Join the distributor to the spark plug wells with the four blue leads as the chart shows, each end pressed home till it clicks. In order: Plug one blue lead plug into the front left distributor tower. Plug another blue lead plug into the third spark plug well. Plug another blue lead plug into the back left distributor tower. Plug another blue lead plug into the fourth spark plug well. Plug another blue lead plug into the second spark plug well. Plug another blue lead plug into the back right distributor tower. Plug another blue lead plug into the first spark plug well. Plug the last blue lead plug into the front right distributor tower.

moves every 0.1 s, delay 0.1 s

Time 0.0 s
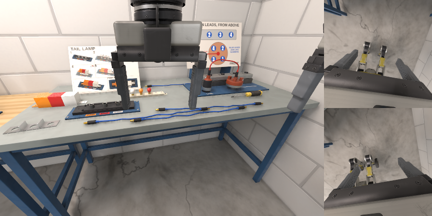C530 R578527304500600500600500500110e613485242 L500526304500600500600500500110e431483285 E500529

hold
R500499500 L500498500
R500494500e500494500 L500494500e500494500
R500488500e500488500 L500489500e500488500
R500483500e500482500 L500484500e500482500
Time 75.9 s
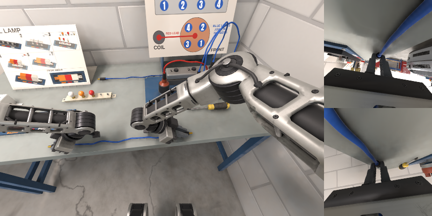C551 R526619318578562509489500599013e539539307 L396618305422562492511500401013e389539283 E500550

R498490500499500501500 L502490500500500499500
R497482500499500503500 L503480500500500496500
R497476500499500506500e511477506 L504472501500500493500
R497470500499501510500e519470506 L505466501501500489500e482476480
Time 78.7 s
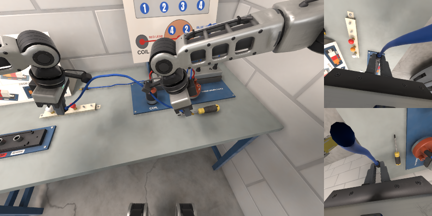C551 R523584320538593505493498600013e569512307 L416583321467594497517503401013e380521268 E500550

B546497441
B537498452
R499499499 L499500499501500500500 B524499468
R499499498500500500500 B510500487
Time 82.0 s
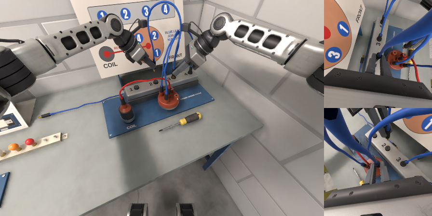C551 R513579366438578506510500599013e588535303 L492580380557579525540500408013e422536306 E500550

R498519500e498507499 L501519500
R500512500e499502500 L500512500
R501505500 L499506500
hold
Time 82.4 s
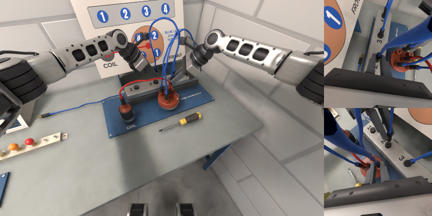C551 R512588366438578506510500599013e586538303 L493589380557579525540500408013e424540306 E500550

hold
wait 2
R500501500 L500501500
R500503500 L500503499
R499505500 L500506499
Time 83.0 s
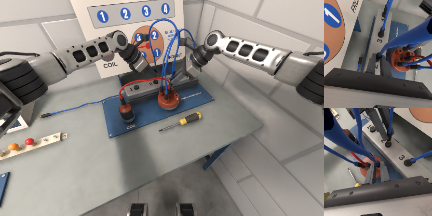C551 R512588366438579506510500599013e586539303 L493589380557579525540500408013e424541306 E500550

R499507499 L500507500e500501499
R500508499 L500508500e501501500
R500509500 L500509500e501501500
R500508500 L500509500e502503500
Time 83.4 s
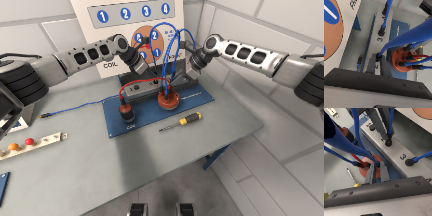C551 R512591366438579506510500599013e586540303 L493592380557579525540500409013e424542305 E500550

R499507500 L500507500
hold
R500506500499500500500 L501506500499500500500
hold
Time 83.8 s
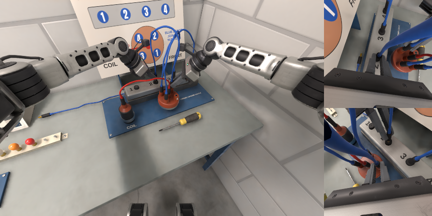C551 R512593366438578507510500599013e586541303 L493594381557578525540500409013e424542306 E500550

hold
L500508499500499500500
R499504500 L499513499499497501500
L498517499499496502500
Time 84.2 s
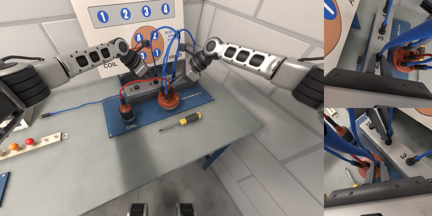C551 R512593366438578506511500599013e586541303 L493595380557578526541500409013e424543306 E500550

L498520499498497503500
L498519499498501503500
L498516499498505503500
L498516499498508503500
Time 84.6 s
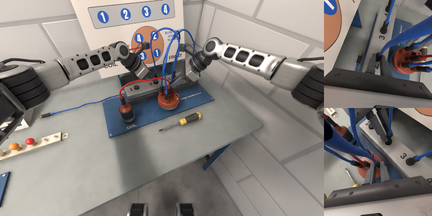C551 R512593367438578507511500599013e586541304 L493597381556578528544500410013e424544306 E500550

R500505500 L498516499498508503500
R501510500499499499500 L498513499498503502500
R502515500499498499500 L499510499498498502500
R502520500499497498500 L499506499499496502500
